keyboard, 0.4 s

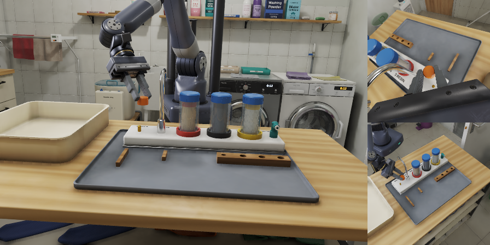R -112 165 828, 46 72 -51, -74 -1 -68, 29. Camera 318, 1 28 96, 100 -3 0

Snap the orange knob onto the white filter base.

> a14 f55 w23 x29
